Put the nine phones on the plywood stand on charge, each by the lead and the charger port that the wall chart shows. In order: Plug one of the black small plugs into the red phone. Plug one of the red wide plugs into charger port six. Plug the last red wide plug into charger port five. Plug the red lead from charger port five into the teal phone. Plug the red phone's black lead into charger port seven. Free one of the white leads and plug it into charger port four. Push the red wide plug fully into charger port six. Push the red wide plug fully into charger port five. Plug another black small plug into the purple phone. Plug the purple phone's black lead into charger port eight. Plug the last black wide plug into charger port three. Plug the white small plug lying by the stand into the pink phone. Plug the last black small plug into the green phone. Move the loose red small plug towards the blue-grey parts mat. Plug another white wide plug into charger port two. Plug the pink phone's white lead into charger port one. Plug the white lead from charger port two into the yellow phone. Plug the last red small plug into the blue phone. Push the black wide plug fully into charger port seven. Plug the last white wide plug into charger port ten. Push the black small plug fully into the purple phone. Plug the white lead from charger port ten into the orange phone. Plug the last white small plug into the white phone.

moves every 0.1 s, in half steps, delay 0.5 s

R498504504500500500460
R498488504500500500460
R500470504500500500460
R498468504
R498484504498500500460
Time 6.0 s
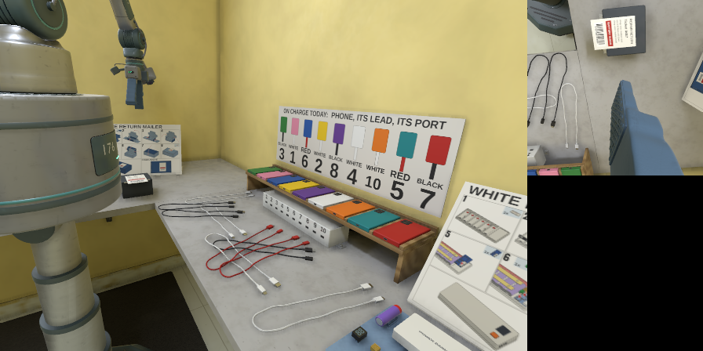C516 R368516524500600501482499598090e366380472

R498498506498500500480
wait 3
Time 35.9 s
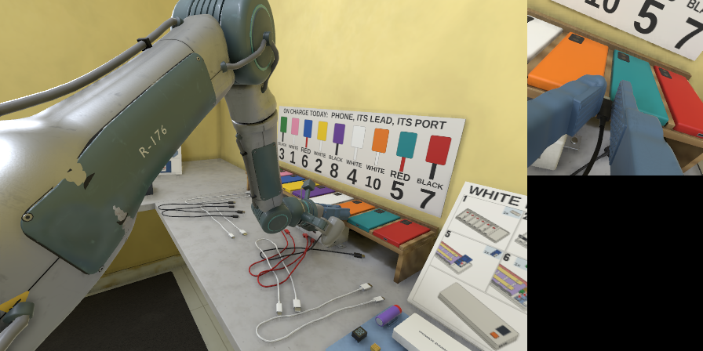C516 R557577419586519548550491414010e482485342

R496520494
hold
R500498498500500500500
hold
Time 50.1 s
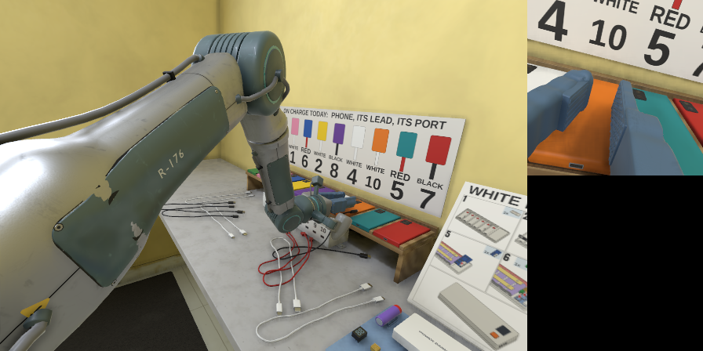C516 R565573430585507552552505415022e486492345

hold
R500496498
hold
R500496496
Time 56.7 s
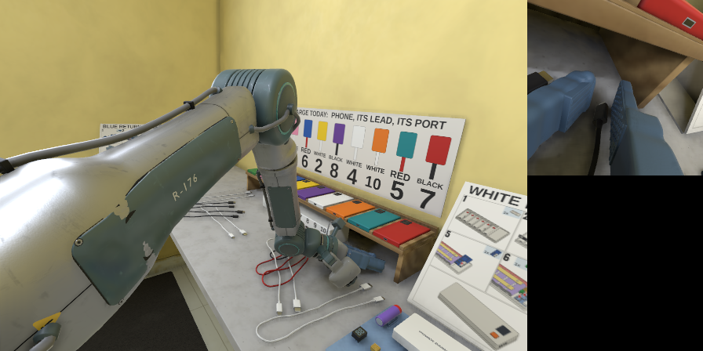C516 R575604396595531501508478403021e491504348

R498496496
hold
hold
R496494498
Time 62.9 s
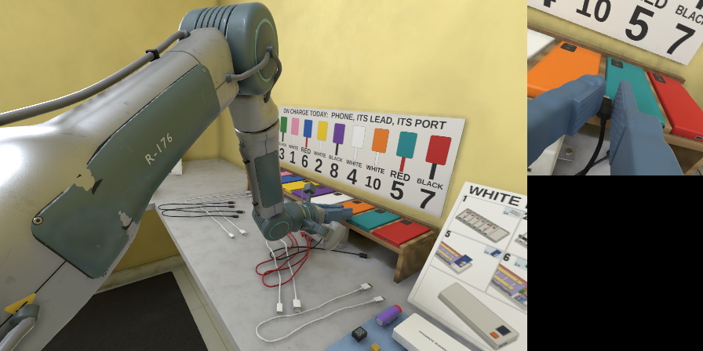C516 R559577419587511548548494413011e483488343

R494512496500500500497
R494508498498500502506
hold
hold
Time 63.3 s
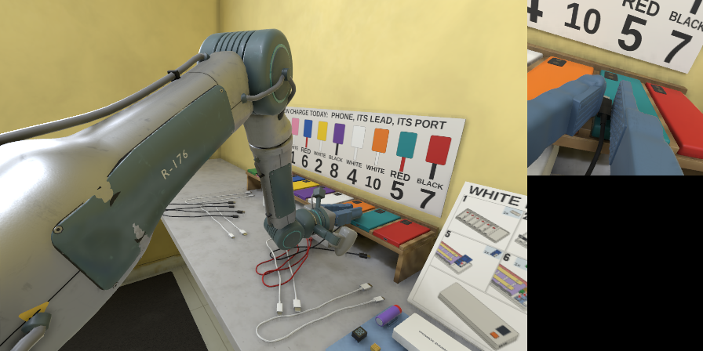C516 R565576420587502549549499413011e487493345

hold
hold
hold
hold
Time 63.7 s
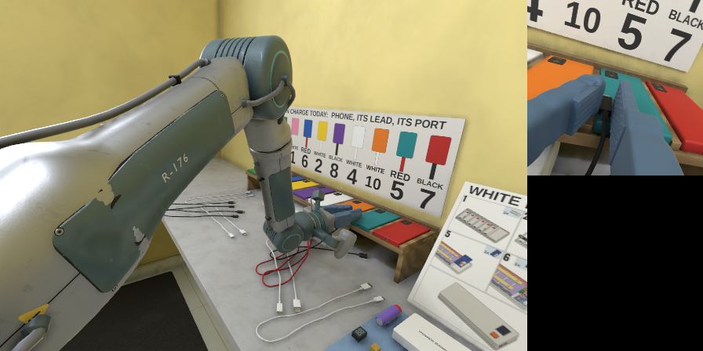C516 R565577420587501549549500413011e488495345

hold
R498508498
R500508500498498502490
R500506500
R500502500
R500494498
R500486492
R504484462
R505488426500500502500
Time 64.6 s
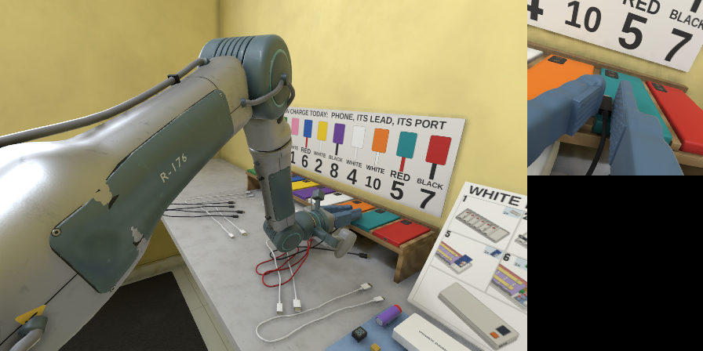C516 R565577420587502549549499413011e488495345

R510496402498500504500
R512500396496502506500
R510504406496502506500
R507508420498502504500
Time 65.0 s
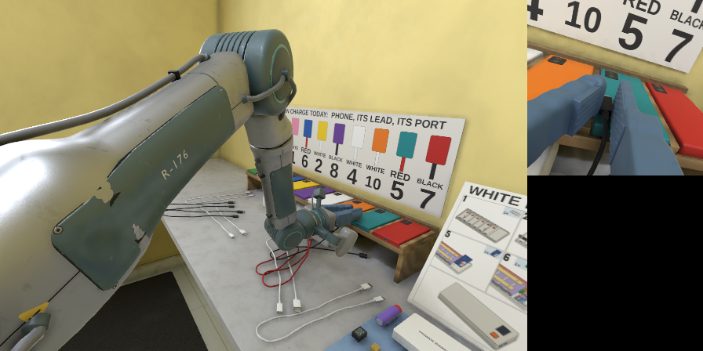C516 R565576420587503549549499413010e488493344

R506516444
R505520466500500502500
R501514484
hold
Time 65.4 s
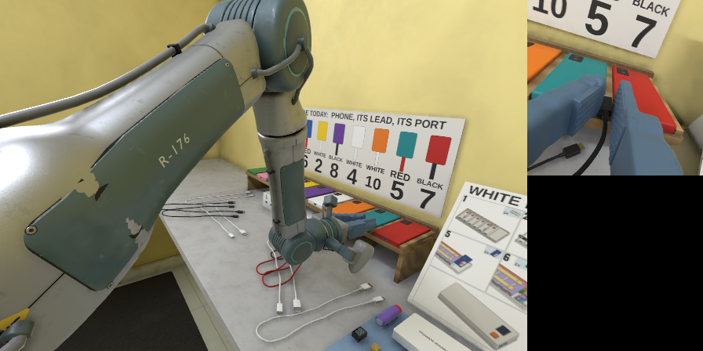C516 R568576401587507549549499413010e492486337

R498498498
hold
hold
hold
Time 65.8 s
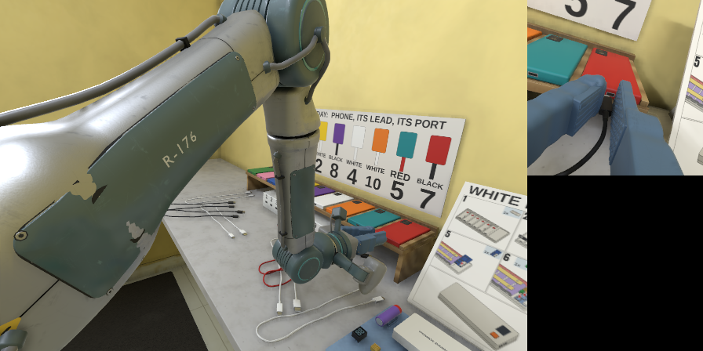C516 R569580391587509549549499413010e496484334

R508498498498506504500
R516498499498510508500
R516496503
R508496500498502504500
R504498500
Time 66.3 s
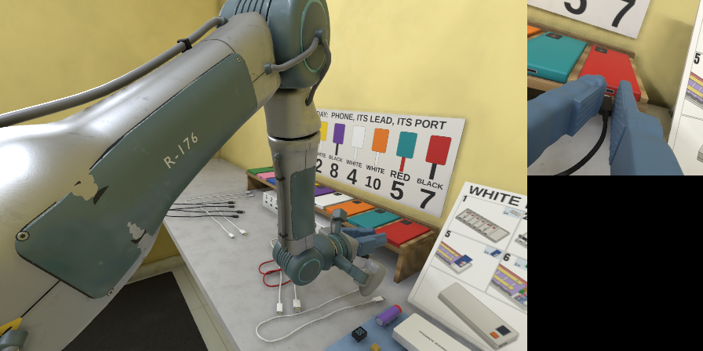C516 R569580391587509549549499413010e496485334

R504496500
R504496502
R504496500
R502494500
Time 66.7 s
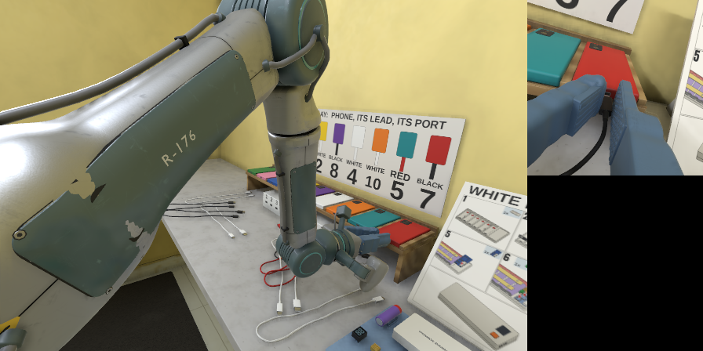C516 R572581391588513545545499411010e495484333

R502494500
R504494500
R506494502502500498500
R508494502
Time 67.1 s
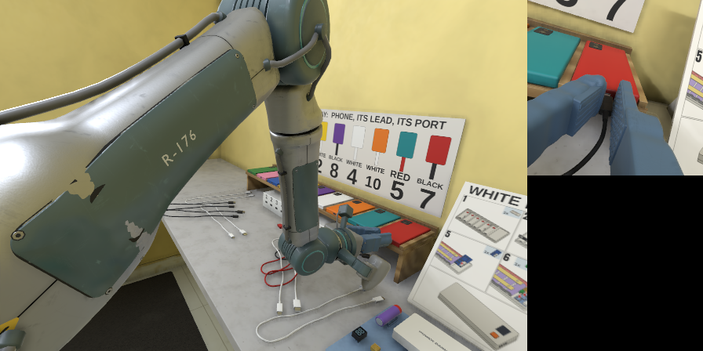C516 R573581392588514545545499411010e496484333

R510494504
R512494505
R514494505
R514494503
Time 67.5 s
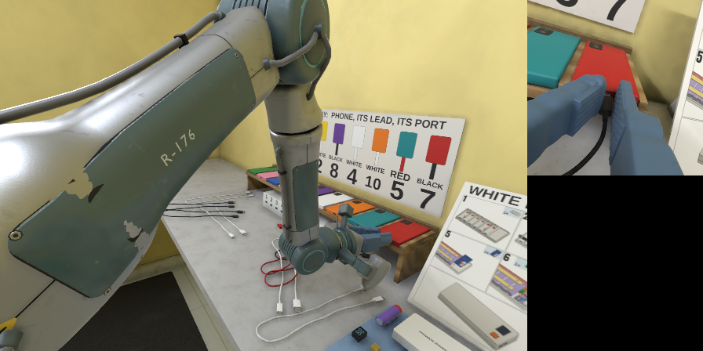C516 R573581392588514545545499411010e496484333

hold
hold
R504494498500502498510
R502494496500502498504
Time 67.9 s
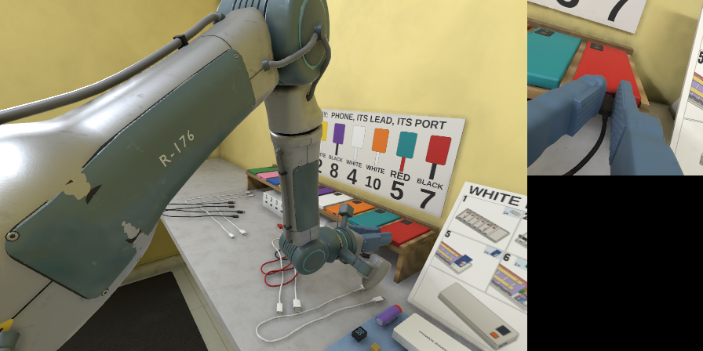C516 R573581392588514545546499411010e496484333

hold
R500496496
R494492494
R486486489
R477472487
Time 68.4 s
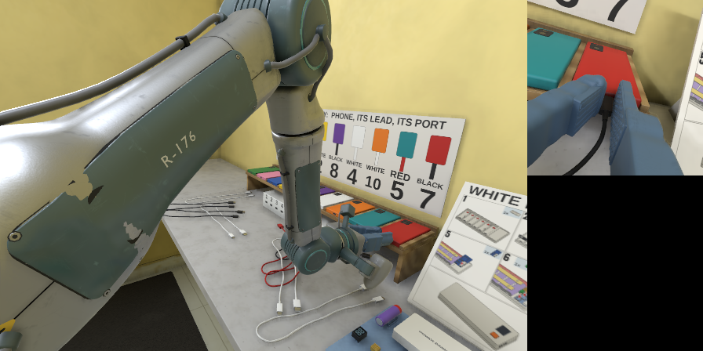C516 R574581393588514545546499411010e496484333

R469460485502500500516
R461462478
R451468470500500500500
R442462463
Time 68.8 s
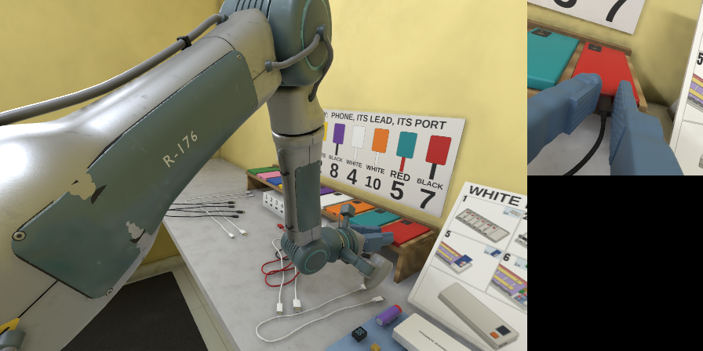C516 R574580392588514545545499411014e496484333

R440452463
R461464474
R484484489
hold
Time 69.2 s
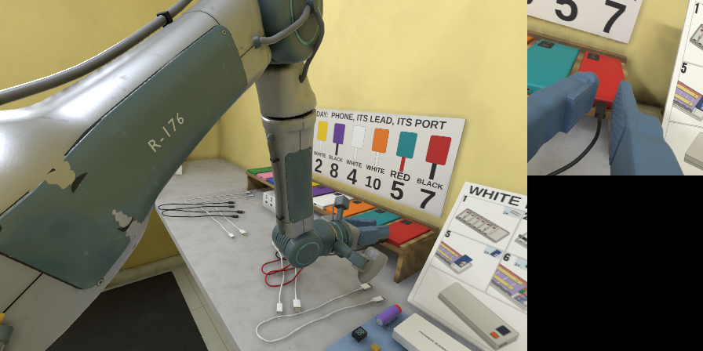C516 R568574389588513545545500411026e492477330

R500498500
hold
hold
B499502500
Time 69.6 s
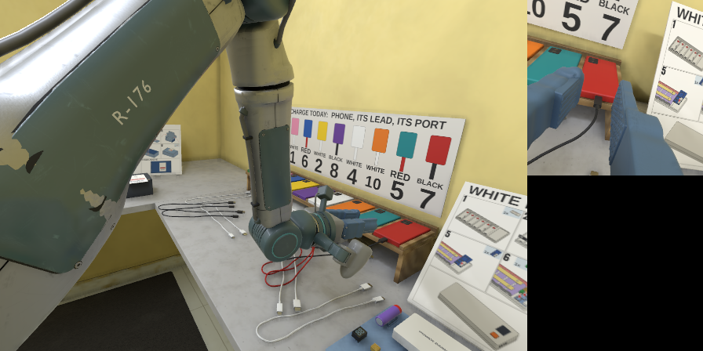C516 R557567382588514545545499411030e484469326

B495506500
B489513500
B482521500
B476528500
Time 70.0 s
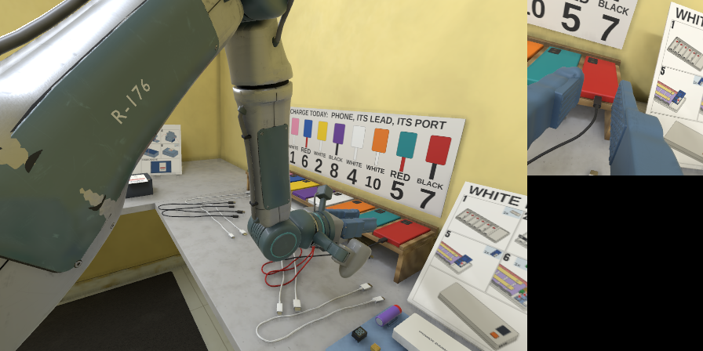C516 R557567382588514545545499411030e484469326

B471534500
B466539500
B462544500
B458549501
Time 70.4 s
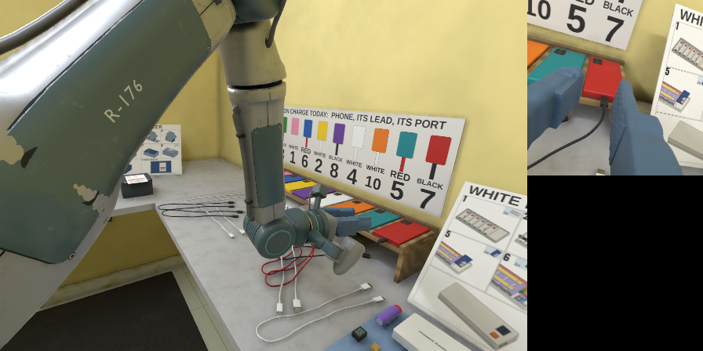C516 R554567385588514545545499411030e482469328

B456552501
B454554500
B452556500
B452556500
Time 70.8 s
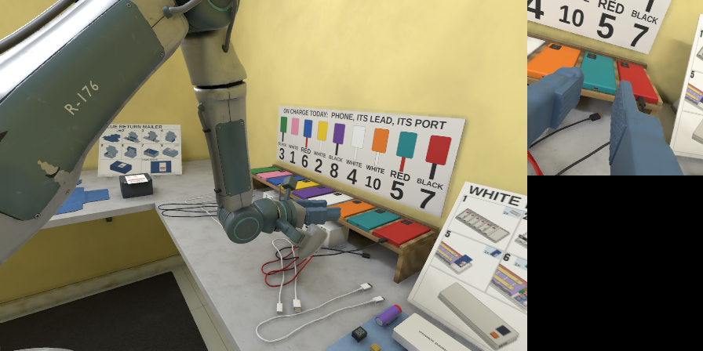C516 R539567397588514545545499411030e468469339

B453555501
B454553501
B456551500
B459548500
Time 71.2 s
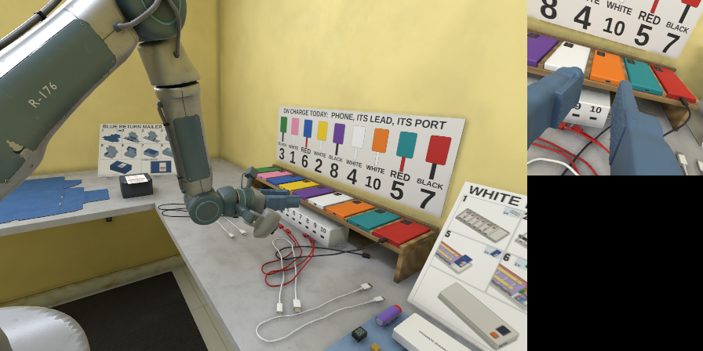C516 R517567416588514545545499411030e447469356

B464543500
B468537501
B473531500
B478525500
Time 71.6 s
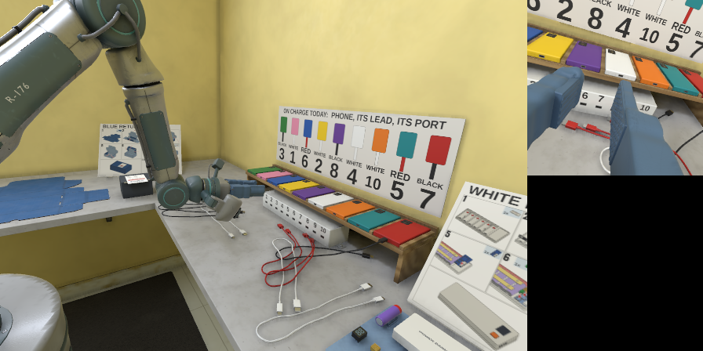C516 R493567434588514545545499411030e423469375

B484519500
B491511500
B497504500
hold
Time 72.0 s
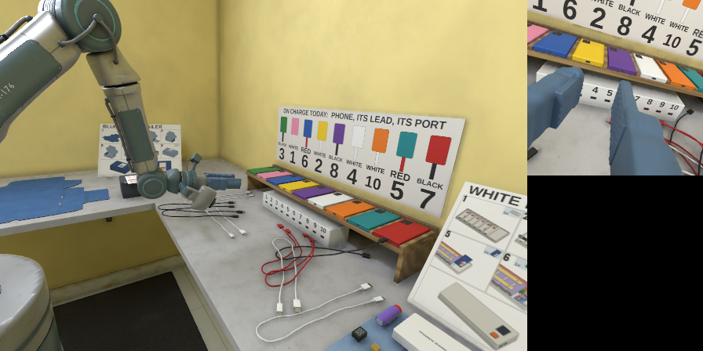C516 R476567449588514545545499411030e405469390

hold
hold
hold
hold
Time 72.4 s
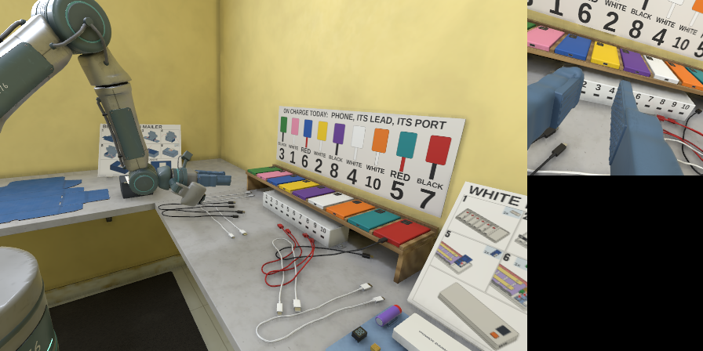C516 R469567454588514545545499411030e396469397

R507500482500512502476
R515504469498524506500
R515506467498532508500
R509504472498536508500
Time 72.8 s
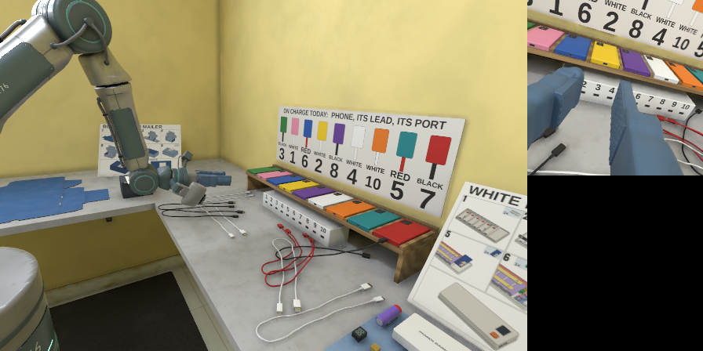C516 R469567454588514545545499411030e396469397

R507504476498538508500
R507504476498540508500
R507502474498540508500
R507502474500538510500
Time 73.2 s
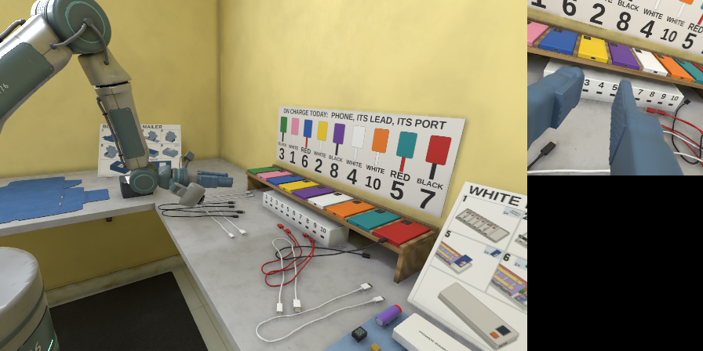C516 R471568450592516535536499407024e396469398

R505502474502538510500
R505502476502538508500
R505504476502538508500
R505504476502538508500
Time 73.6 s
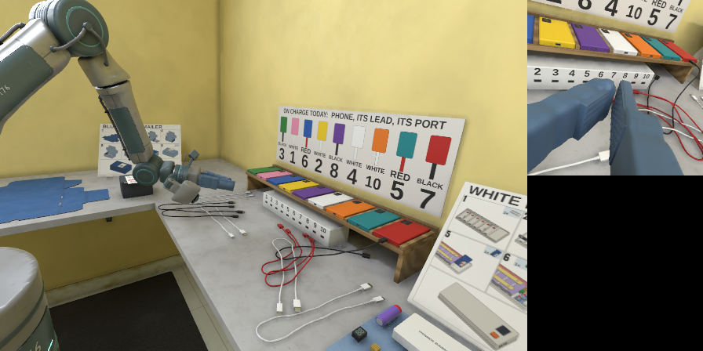C516 R473569446597522509509499400003e392470401

R505502474504538508500
R505502476504538508500
R505502476504538508500
R503504476504538508500
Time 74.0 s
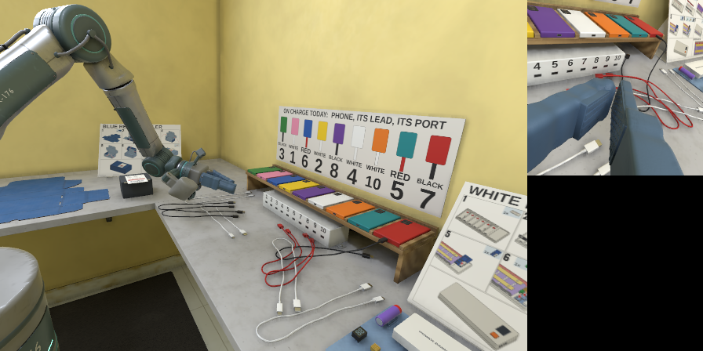C516 R475570441594528483483499402003e392472403

R501504476504536506500
R501502478506536506500
R503502478506538506500
R503502478506538506500
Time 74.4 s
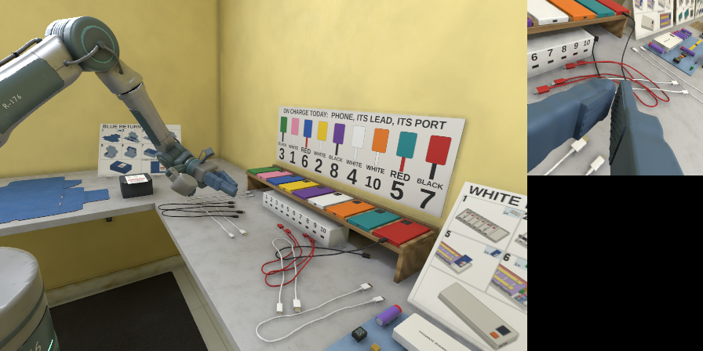C516 R476571437584535459457499410003e394477406

R501504478508538504500
R501502478508536504500
R501502478508536504500
R501504478508538504500
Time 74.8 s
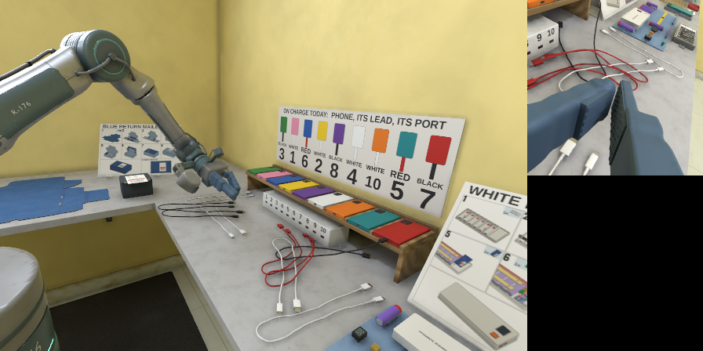C516 R477573433569541440434499424003e399482409

R501504480508538502500
R501504480508538502500
R501502482508538502500
R501502482508536502500
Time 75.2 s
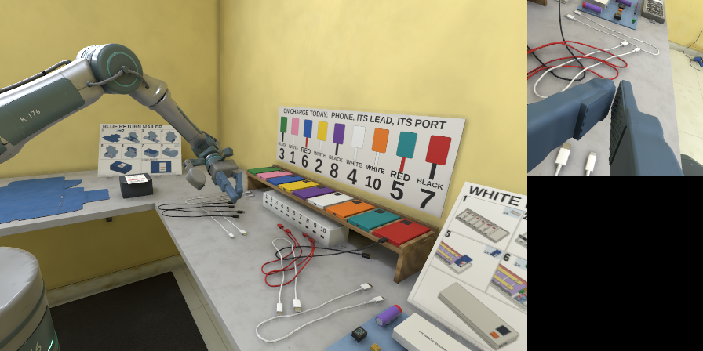C516 R477574429549546426417499445003e405488410

R501504480508536502500
R501502482508538500500
R501502482508538500500
R499502482508538498500
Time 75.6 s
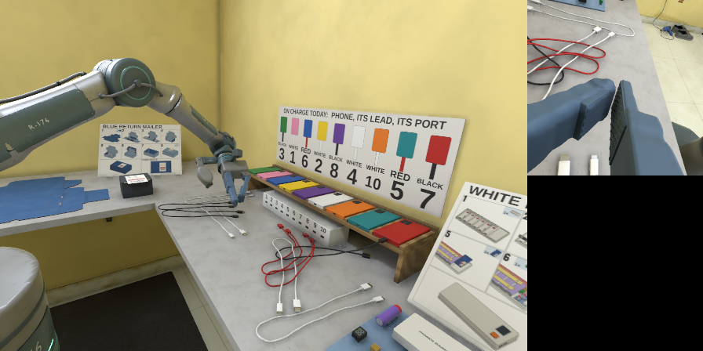C516 R478575425526552419405500469003e412495410

R499504482510538498500
R501504484510538498500
R503504484508536498500
R501502484508536496500
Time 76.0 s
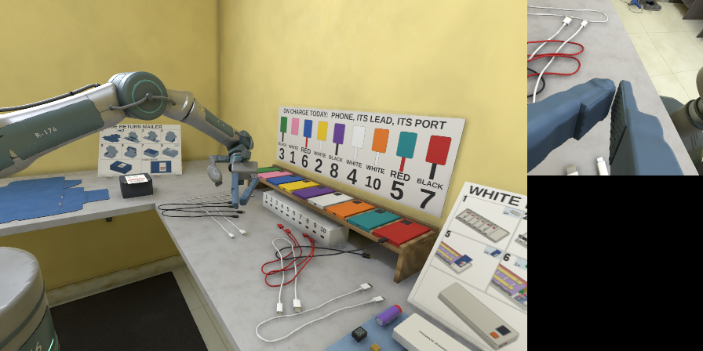C516 R479576422503557418400499496003e420502408

R501504484508538496500
R501502484508538496500
R503504484508536496500
R501502486508536494500
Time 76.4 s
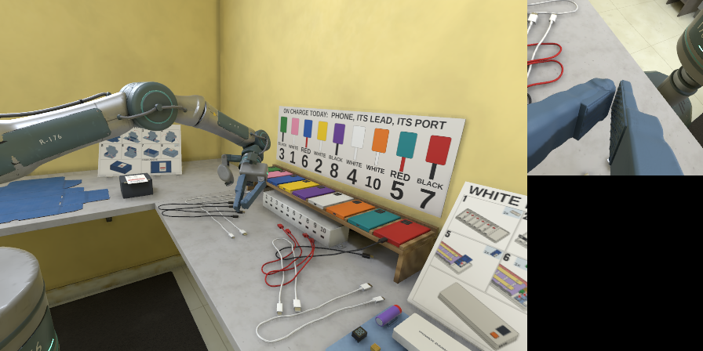C516 R479577420482562424403500523003e427507404

R501502486508538494500
R503502486508538494500
R505504486506538494500
R503502486506538494500
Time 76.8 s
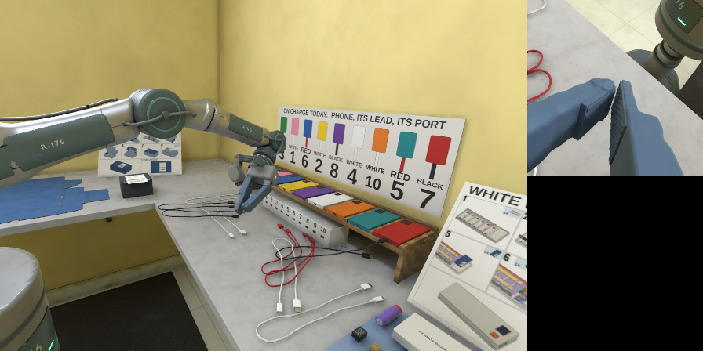C516 R480579417465567435412500548003e433511399

R503502486506538492500
R505502486506536492500
R505504488504536492500
R507502486504538490500
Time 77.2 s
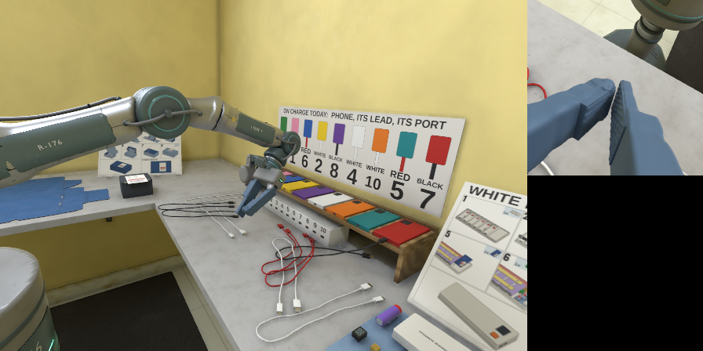C516 R481580415452572450428500569003e438510393

R505502486504538490500
R505502486504536490500
R507504488502536490500
R509502488502538490500
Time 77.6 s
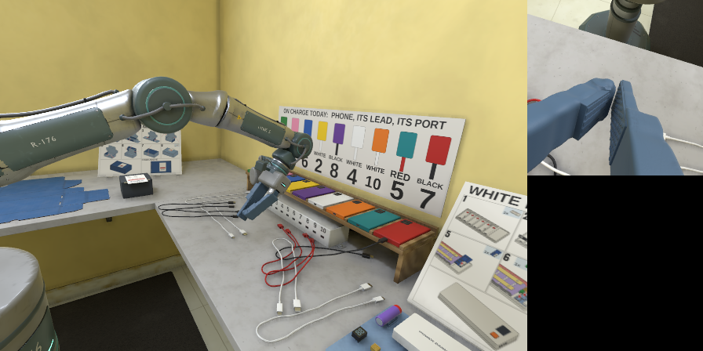C516 R482581412444576467449500586003e441506386

R507502486502538490500
R507502486502536490500
R509502486500536490500
R509502486500536490500
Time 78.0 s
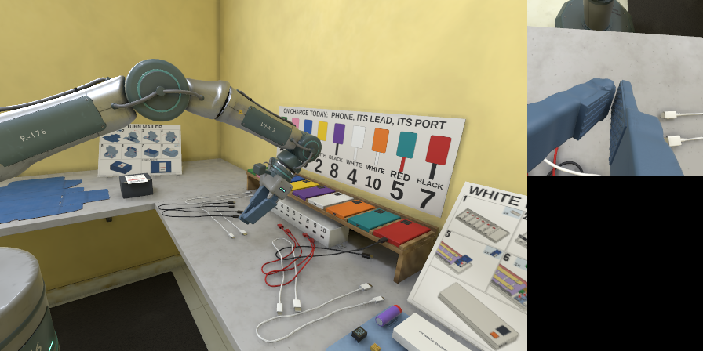C516 R484582410442580484474500596003e442499379

R509500486498538490500
R509502486498538490500
R509502486498536492500
R509502486498534492500
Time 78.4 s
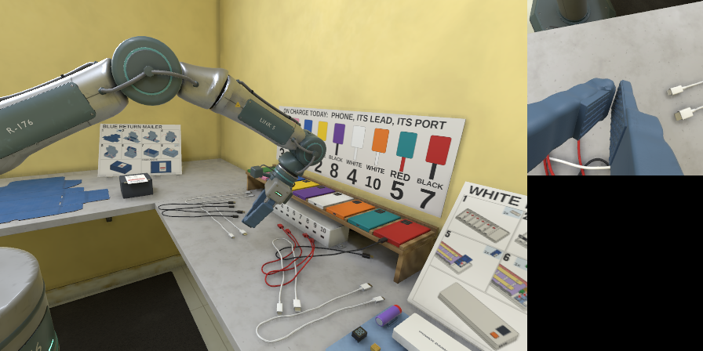C516 R486583408445584500500500600003e442492372

R504500490498522494500
hold
hold
hold
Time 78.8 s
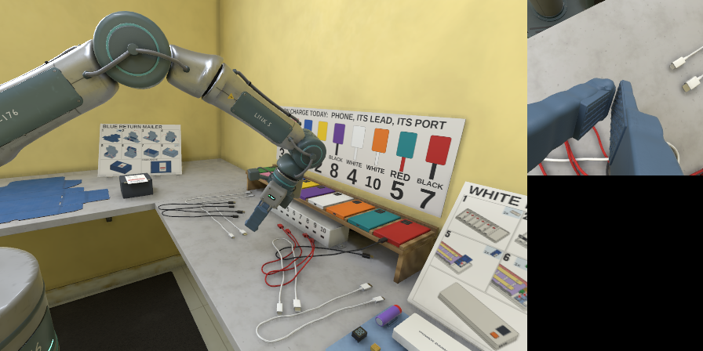C516 R488584406453587513528500596003e440486366

hold
hold
R496498500
hold
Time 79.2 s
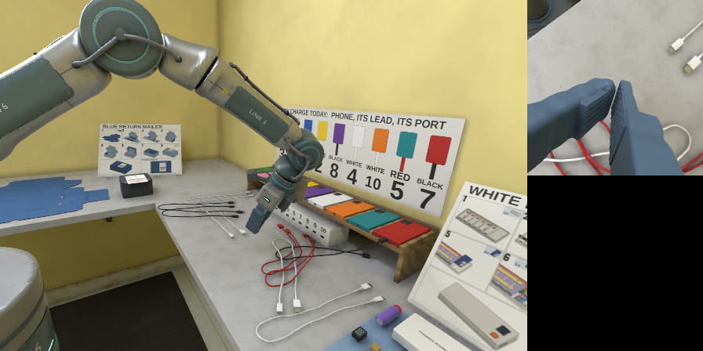C516 R489585404457589518540500592003e438482363

hold
R498498500
hold
R498498498500502500500
R502500492498516496500
R507500488496530494500
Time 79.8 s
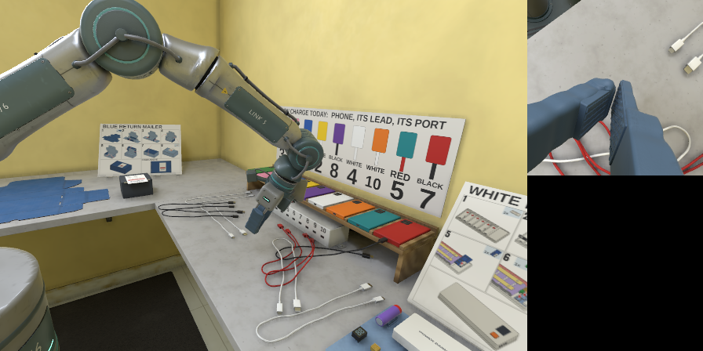C516 R489585405457589518540500592003e438482363

R509500484496536492500
R509502486494536492500
R511504484494538492500
R511504484494538492500
R511504484494538494500
R509504486492536494500
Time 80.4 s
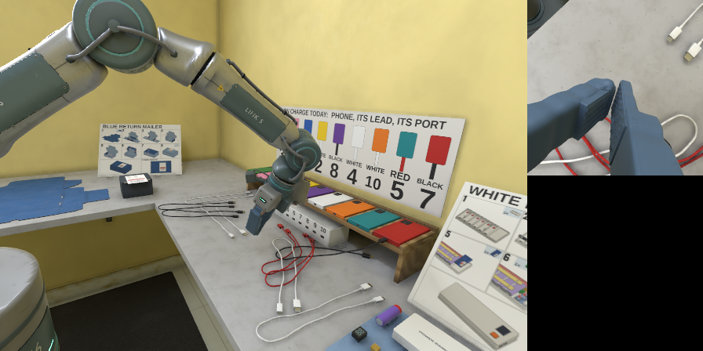C516 R490585403462590522552501585003e437480362

R509504486492536494500
R509504486492536494500
R509506486492538496500
R511508486490538496500
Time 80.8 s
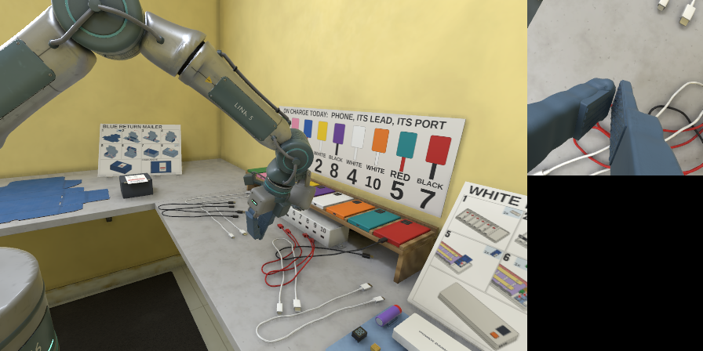C516 R493587400474593527573500568003e434475358

R509508486490536496500
R509510488490536496500
R509510488490536498500
R506510490492538498500
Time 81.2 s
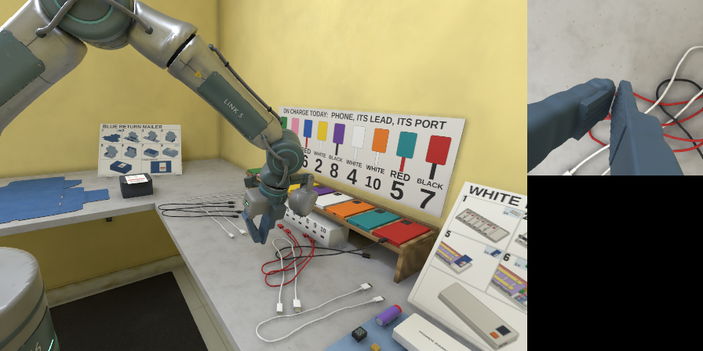C516 R495588398485595528588500547003e431471356

R506512492492538498500
R506512494490536500500
R504514494490536500500
R504516496490536500500
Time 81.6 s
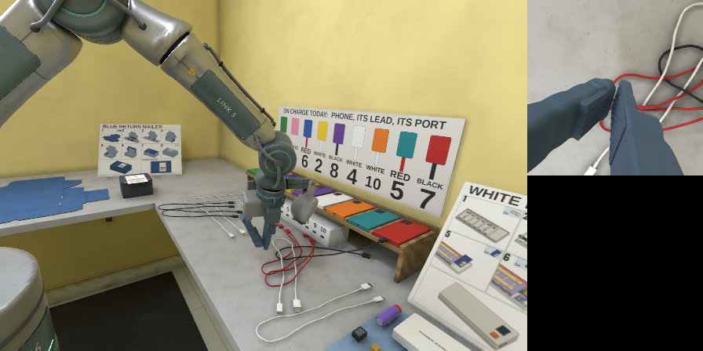C516 R497591395494597524598500521003e430469356

R502516498490538502500
R502516500492536502500
R502520504492532502500
R502524504494524502500
